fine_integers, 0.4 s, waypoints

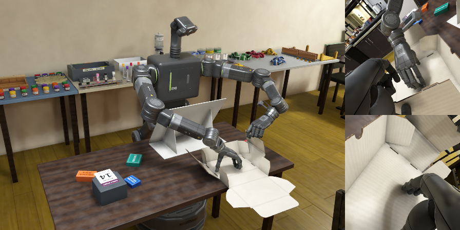R 537 24 14, 7 2 -100, 13 99 3, 96, tips 13 -12 123, 21 99 126, 4 98 124, -12 102 122, -28 101 104. L 538 173 141, 3 -24 -97, -9 97 -24, 28, tips 16 -17 106, 16 -76 108, 7 -44 74, -10 -40 66, -22 -39 60. Base. Camera 1576 -886 885, -80 45 -40, 48 88 3
53668,2364,1439,1985,30705,398,9559,1328,-1240,12259,2066,9870,12636,372,9769,12426,-1238,10247,12169,-2781,10136,10395,53849,17263,14063,-1466,30999,-3765,2785,1608,-1705,10650,1612,-7628,10803,669,-4353,7435,-1018,-4002,6630,-2162,-3887,5980,0,0,0

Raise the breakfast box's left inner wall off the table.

53221,2235,-418,1905,30824,43,9327,1459,-713,12520,2057,10011,12554,359,10185,12535,-1233,10267,12164,-2774,10154,10388,53221,14036,11756,-1248,31267,-1864,2780,1612,-1764,10600,1614,-7635,10808,665,-4395,7485,-1027,-4063,6688,-2136,-3888,5981,0,4,-1
